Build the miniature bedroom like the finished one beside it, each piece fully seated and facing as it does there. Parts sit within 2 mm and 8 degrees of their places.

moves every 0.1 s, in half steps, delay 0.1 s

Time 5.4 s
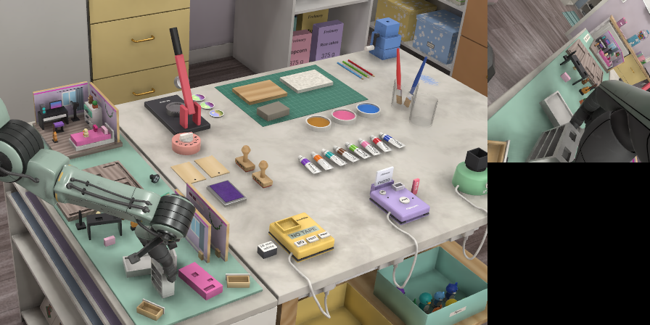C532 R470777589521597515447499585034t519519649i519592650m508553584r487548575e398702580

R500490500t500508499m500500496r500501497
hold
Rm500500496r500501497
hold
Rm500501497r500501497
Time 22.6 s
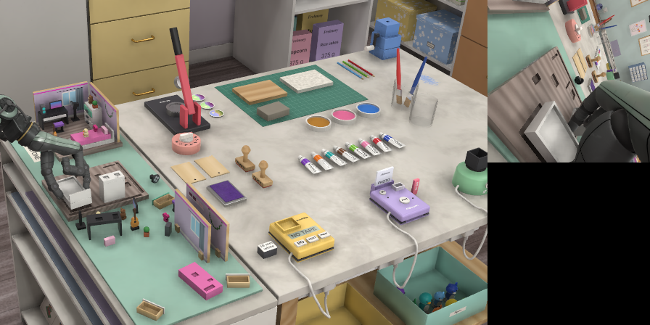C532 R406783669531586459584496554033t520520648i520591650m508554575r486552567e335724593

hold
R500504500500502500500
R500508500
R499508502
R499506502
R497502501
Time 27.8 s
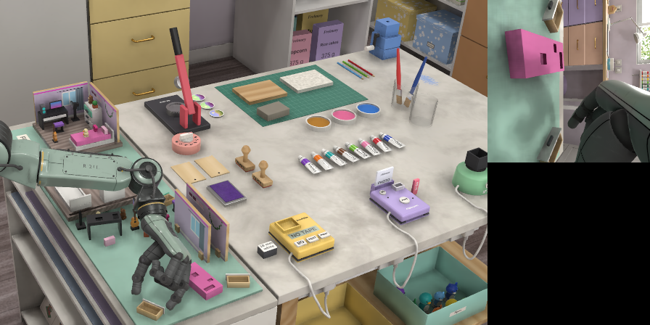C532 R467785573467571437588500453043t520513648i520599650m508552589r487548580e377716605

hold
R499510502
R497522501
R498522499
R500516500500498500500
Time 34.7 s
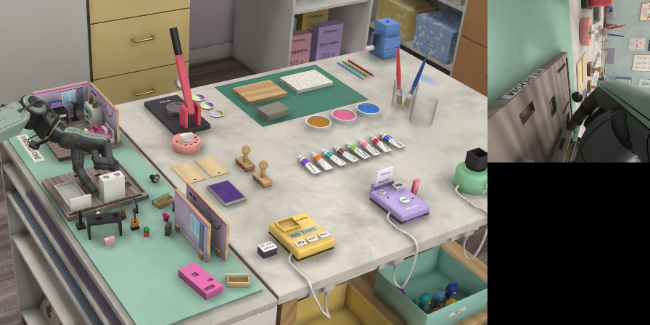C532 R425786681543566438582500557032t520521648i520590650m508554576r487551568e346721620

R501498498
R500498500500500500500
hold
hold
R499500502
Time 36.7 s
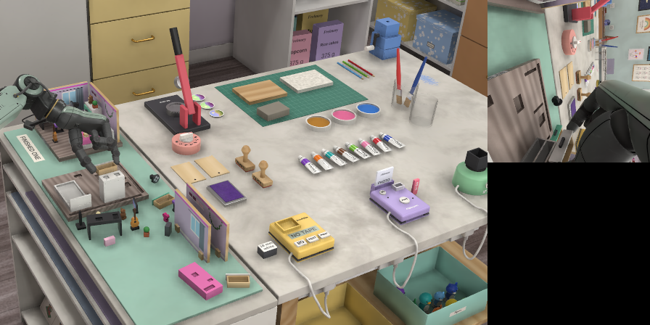C532 R424768682546568443578501563031t520521649i519590650m508554576r487551568e343723614

R549454428503526504500
R563508404504528502500
R569542396504526502500
R568554400504526500500
R566558399503526499500
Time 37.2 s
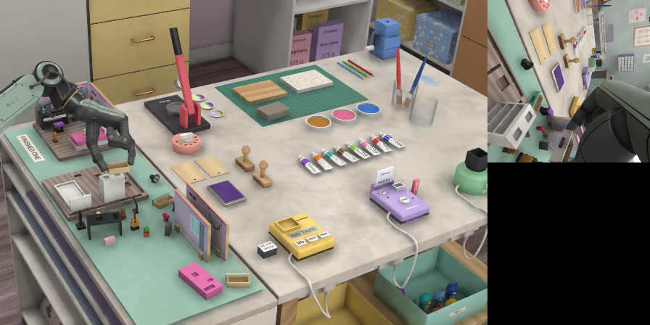C532 R439762659528573437591501541031t520521649i519590650m508554576r487551568e346723610

R566558399503524499500
R566558399504522500500
R565558401504520500500
R558556410503516499500
R545552427501510498500t499507498i502492499
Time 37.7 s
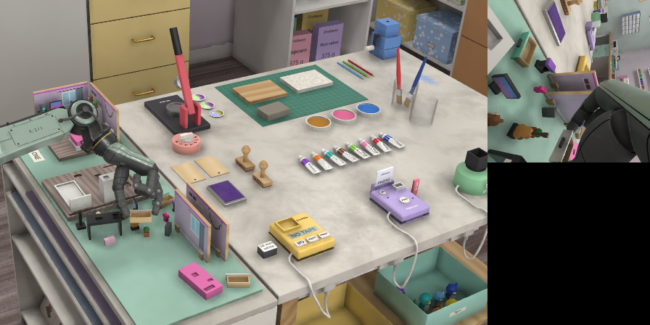C532 R456778632513575435598501521031t520521649i519590650m508554576r487551568e352722608

R527548455
R511544483501500498500
R502526496
hold
R500500500
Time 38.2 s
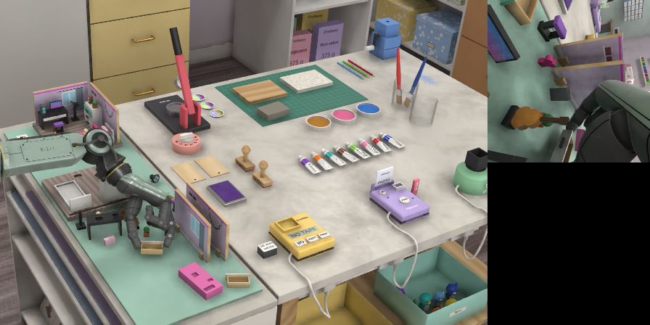C532 R461788623511575435598500518032t518521648i520590650m508554576r487551568e354722608

hold
R500502500
R501506498498502495500t501508500i500493499
R501510498498504490500
R500510500
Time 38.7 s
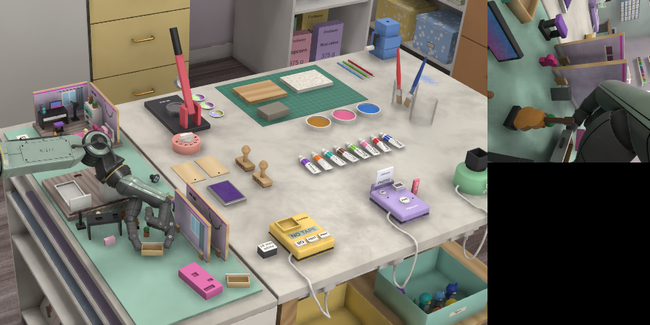C532 R461788623513574435599498517032t518521648i520590650m508554576r487551568e354722608

R500506500
hold
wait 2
Rt501504500i501496500
Rt500499500i500499500
Ri500501500
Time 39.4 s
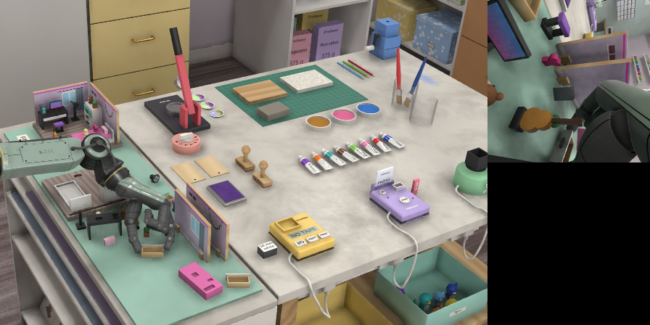C532 R461790623514574434599496516032t519521649i519590650m508554576r487551568e354722608

Rt500499500
Ri500501500
Rt500499500i500501500
Rt500495500i500505500m500500501r500500501
Rt500493500i500507500m500499506r500498505
Rt501495500m500498509r500499506
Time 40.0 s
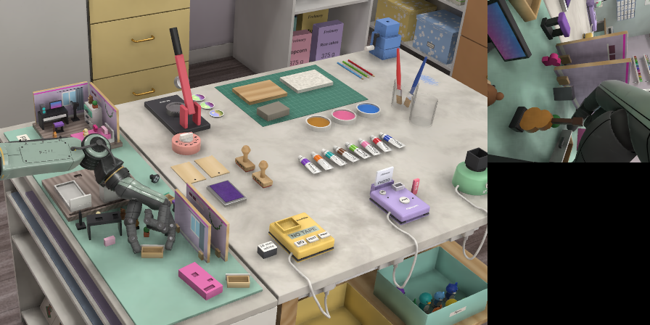C532 R461790623514574434599496516040t518516649i519596650m508554578r487551569e354722608

Rm500498509r500499506
Rm500500507r500499506
Rm500500505r500499506
R500494500502504501500r500499504
R501478503503508504500
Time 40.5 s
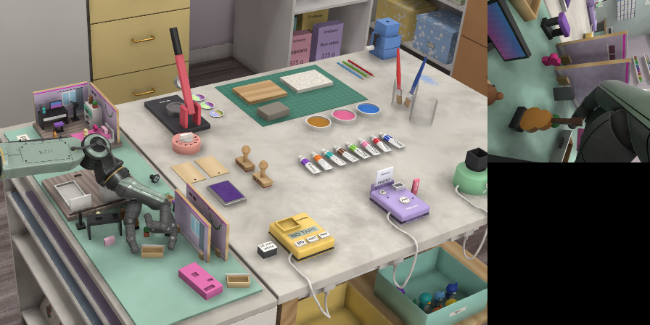C532 R461790623513574435599496516043t519513649i519599650m508552589r487549578e354722608

R501472503504510506500
R500478504504510504500
R500488504503508504500
hold
hold
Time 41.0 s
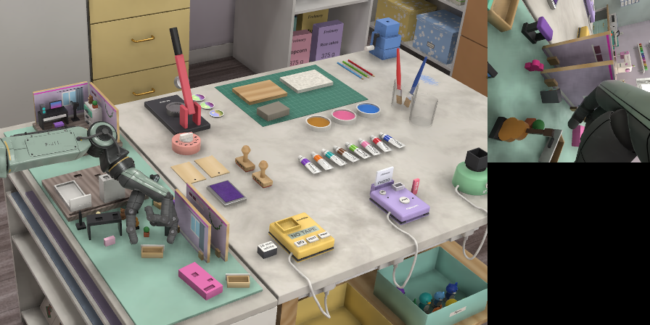C532 R461784624505577436600500508043t519513649i519599650m508552589r487548579e356722610

hold
hold
R501510498
R500522496
R500522496
R500518500
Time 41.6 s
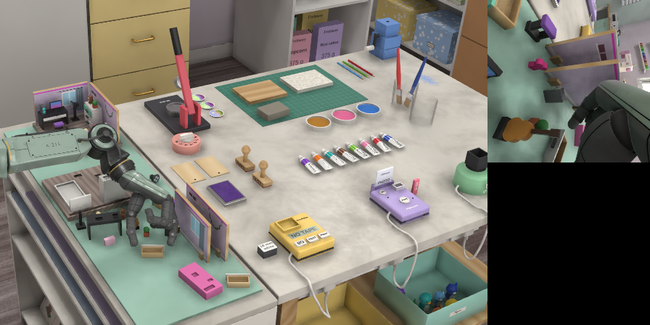C532 R461787624505577436600500508043t519513649i519599650m508552589r487548579e357721610

hold
R500502500
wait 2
Rt500502500i500498500
Rt500505500i500495500
Rt500505500
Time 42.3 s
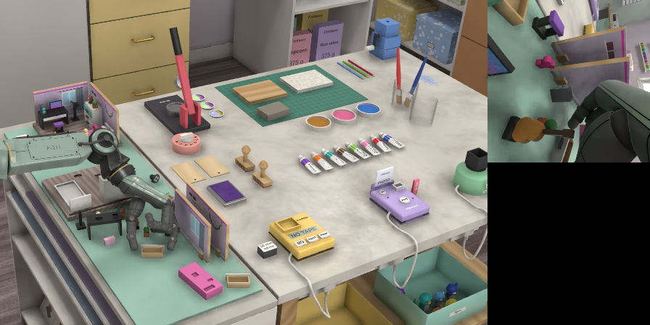C532 R461789624505577436600500508043t519513649i519598650m508552589r487548579e357721611

Rt500505500i500495500
Rt500504500i500495500
Rt500504500i500495500
Rt500499500i500499500
Rt501504499i501496499m500500499r500500499
Rt501507499i501493499m500500496r500500496
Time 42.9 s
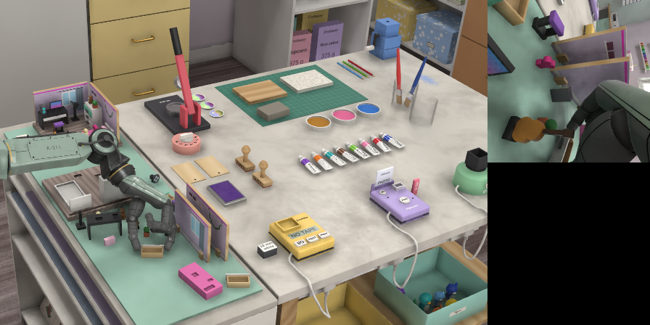C532 R461789624505577436600500508034t519519649i519592650m508552589r487548579e357721611

hold
Rt500508499i501493499m500500496r500500496
R500496500m500500496r500500497
R500492500m500500496r500500497
R500490500m500500496r500501497
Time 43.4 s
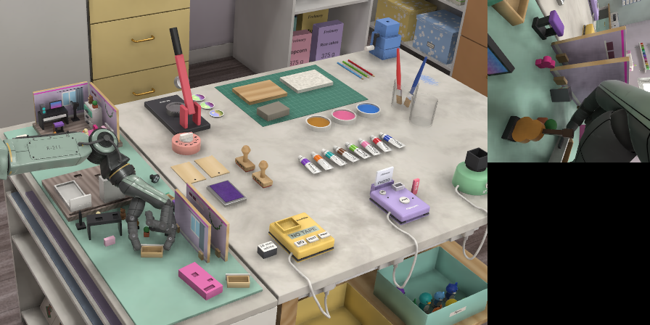C532 R461789624505577436600500508032t520520648i520590650m508552584r487549574e357721610

R500490500
Rm500500496r500501497
hold
Rm500501497r500501497
hold
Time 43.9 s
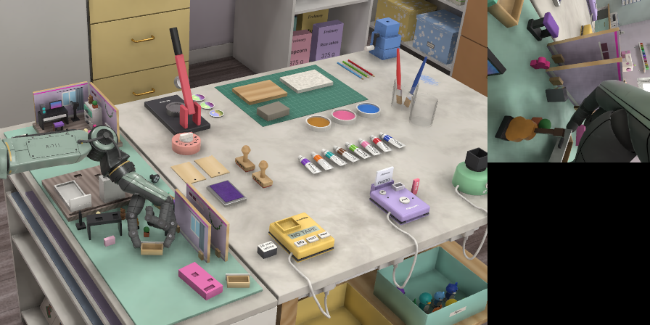C532 R461787624505577436600500508032t520520648i520591650m508552578r487550570e357721610

R500496500
R498474504m500501499r500501499
R494450508498498499500
R483426525497494501500
R468410547497488501500
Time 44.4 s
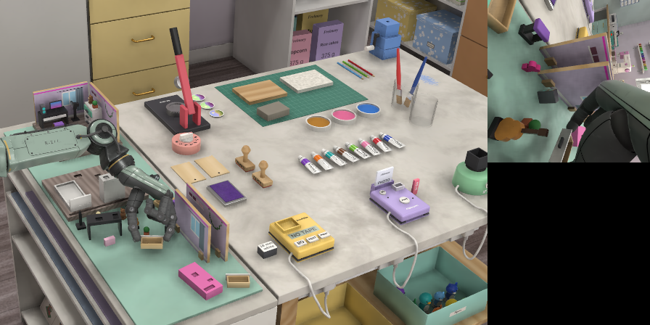C532 R461781625506577436600499509033t520520648i520591650m508554576r487551568e355722610

R454412571496484500500
R444426586494480499500
R436442598494476499500
R431454602495476502500
R430466606495476502500
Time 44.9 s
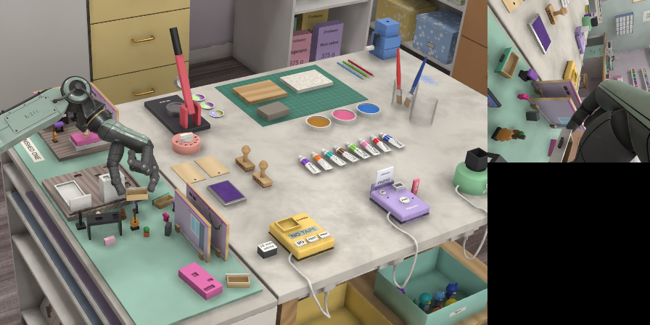C532 R448760645518574435597499526033t520520648i520591650m508554576r487551567e349723610

R431478608496474500500
R431498608496474500500
R431524607496476500500
R439560590496478498500
R453590573496480498500
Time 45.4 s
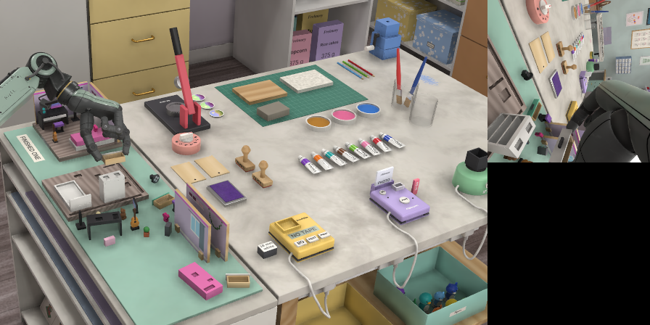C532 R430757674534571438588500548033t520520648i520591650m508554576r487551567e346722616

R468602547498484499500
R481598524500490500500
R493578510502494501500
R498554504
R503532495
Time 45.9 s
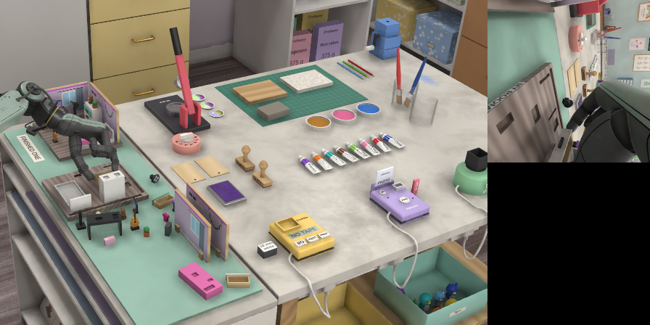C532 R422780685543568440581500558033t520520648i520591650m508554576r487551567e345721620

R505516489
R506506487
R507502490
hold
R501500498
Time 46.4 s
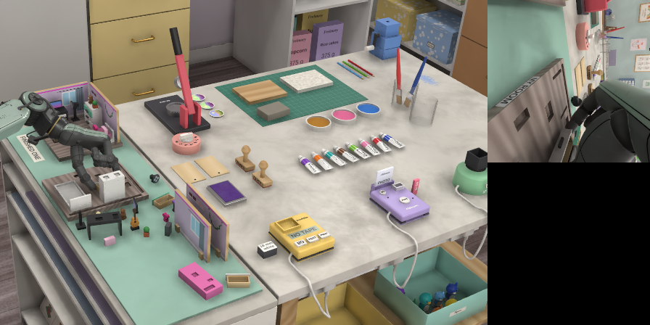C532 R424785683543569441581500559033t520520648i520591650m508554576r487551567e345722619

hold
hold
R499498497502500501500
hold
R503500495501498503500
R504500493
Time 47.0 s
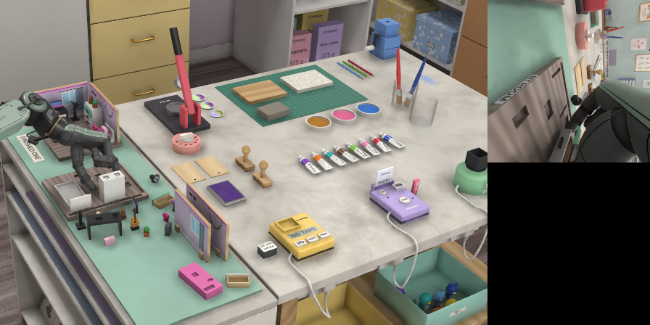C532 R424785683542570442581500559033t520520648i520591650m508554576r487551567e345722618

R504500493500500500500
R503500495
R501502494
R498502495502502501500
R503500495505504503500
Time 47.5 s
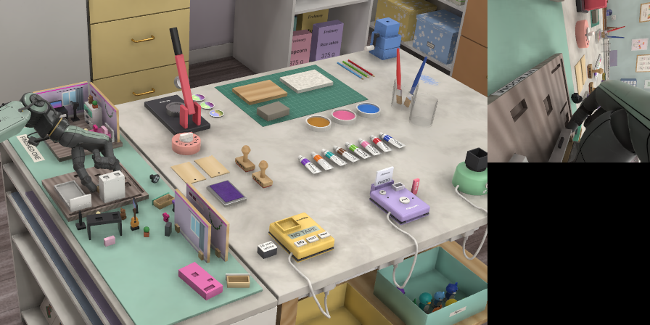C532 R425785681542570442581500559033t520520648i520591650m508554576r487551567e345722617

R505496494509504504500
R504496496t501506500i500494500
hold
hold
Rt501507499i501492499
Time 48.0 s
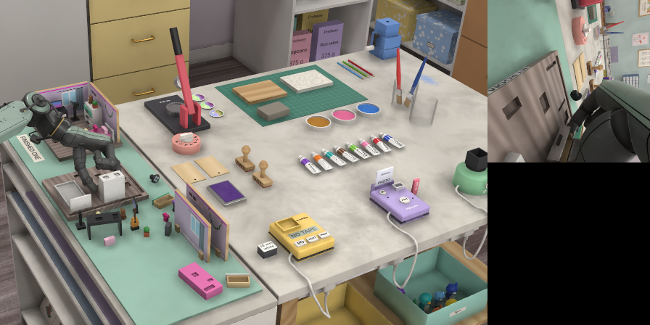C532 R425785680539574445582499557030t520523649i520589650m508554576r487551567e344722615

hold
R499500502
R498500504
R497498505499496502500
R496496507499494502500
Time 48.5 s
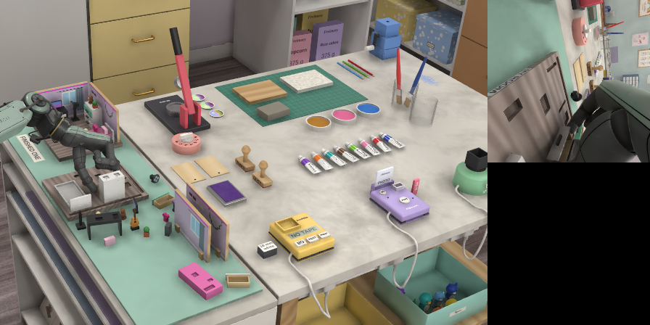C532 R425785681539573445582500558029t520523648i520588650m508554576r487551567e345722615

hold
hold
hold
R500476500
R500446500
R500414500500506500500
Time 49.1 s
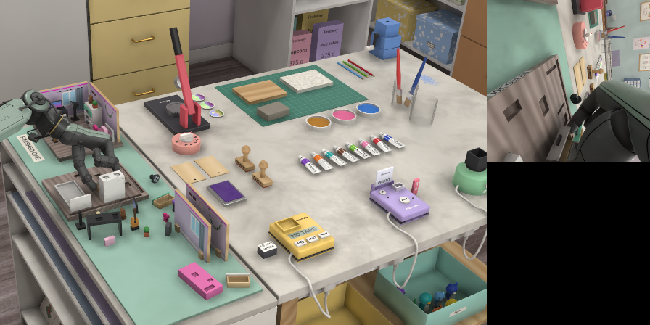C532 R425782681540574445580500560029t520523648i520588650m508554576r487551567e344722615

R504392496502514501500
R516388481501518503500
R530402457501522503500
R550454427502524501500
R563508404502526501500t499507499
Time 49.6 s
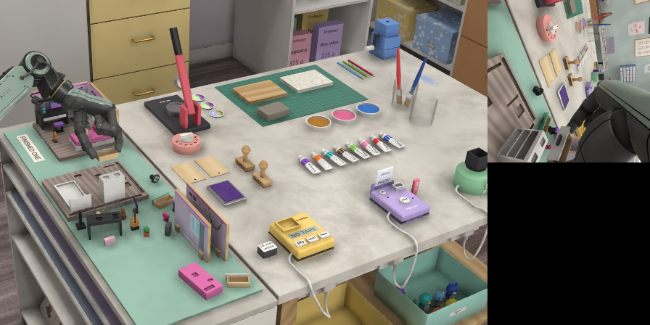C532 R427756677532575443587500549029t521523648i520588650m508554576r487551567e346722616

R568542395502528501500
R567556397504528502500
R565560401504526500500
R565560401503524499500
R564558398503522499500
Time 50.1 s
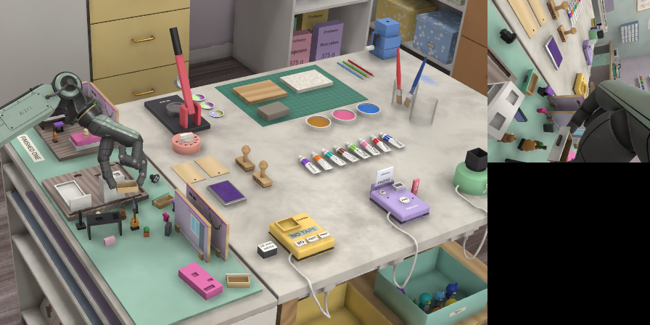C532 R444766649516578439597501526029t519523648i520588650m508554576r487551567e348723610

R563558400503520499500
R558556410503514499500
R548552426501508498500
R527548455
R509542482
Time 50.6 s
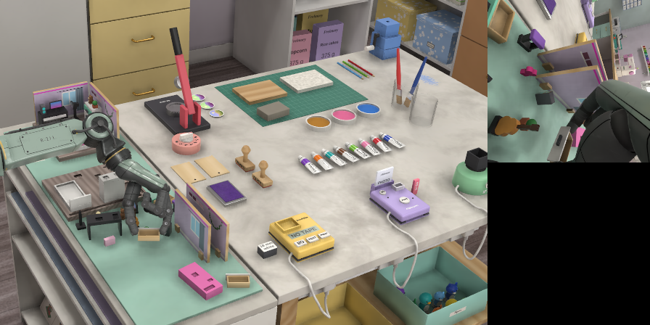C532 R461782623505579439600501510029t519523648i520588650m508554576r487551567e355722608

R502526496501500498500
hold
hold
hold
R501508498499502497500
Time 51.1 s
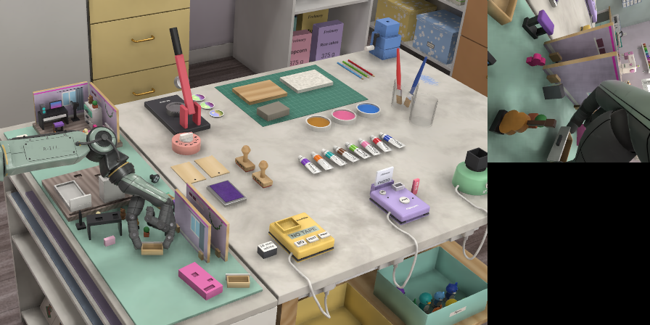C532 R461787622506580440600500510029t519523648i520588650m508554576r487551567e355722608

R501514498497504496500
R500512500
R500506500498502499500
hold
R498502499t502507499
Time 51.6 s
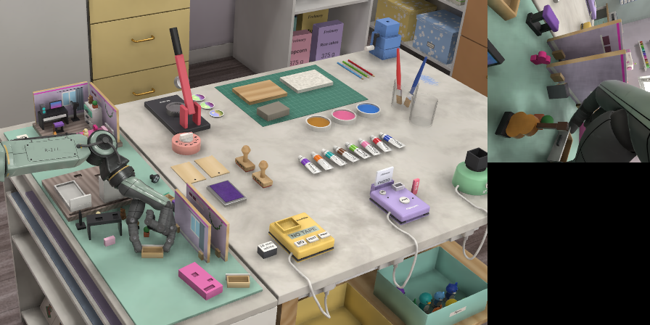C532 R461789622506578438600499507029t519523648i520588650m508554576r487551567e356722609

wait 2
Rt501503500i500496500
Rt499500500i500499500
Rt500499500i500501500
hold
Rt500499500i500501500
Rt500499500i500501500
Rt500495500i500505500m500500501r500500501
Rt500492500i500508500m500499506r500498506
Rm500498509r500499506
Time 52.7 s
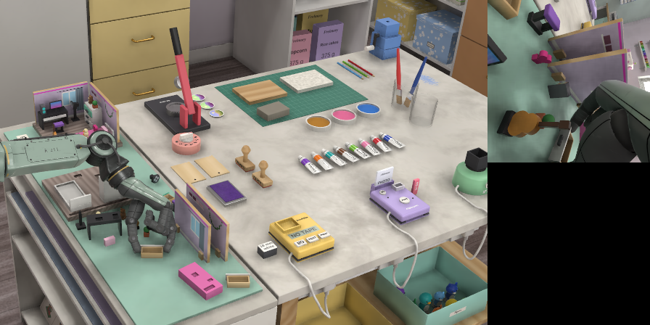C532 R461789622506578438600499507034t519520648i519592650m508554576r487551568e356722609

Rm500498509r500499506
Rt501499500i500502500m500500507r500499506
Rm500501505r500499505
R501492503r500499504
R500478504497500501500
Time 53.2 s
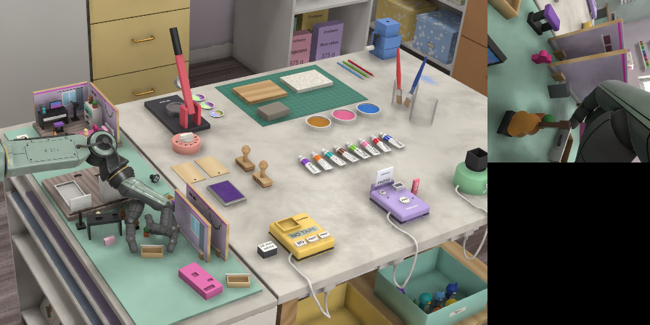C532 R461789622506578438600499507043t520513648i519599650m508552588r487549577e356722609

R500474509496498500500
R498482513496498500500r500500501
R497490510497500501500
R500496504
hold
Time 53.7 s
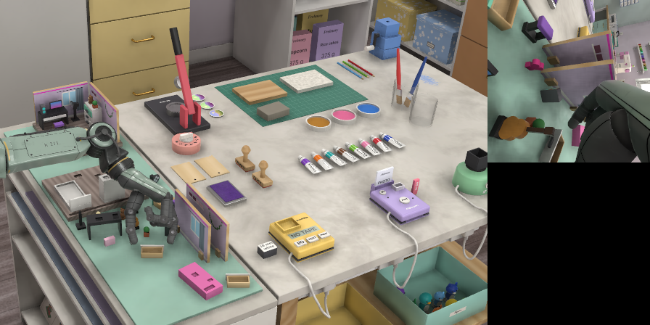C532 R461784624506577436600499508043t520513648i519599650m508553589r487549580e356722610

hold
hold
R502512496
R502522496
R502522496
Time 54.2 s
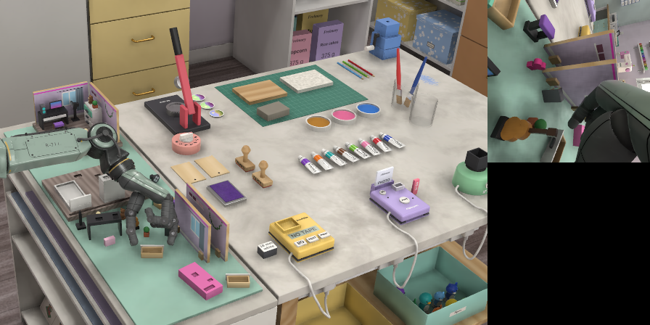C532 R461786624505577436600500508043t520513648i519599650m508553589r487549580e356721610

R501518498
hold
R499502502
R499500502
hold
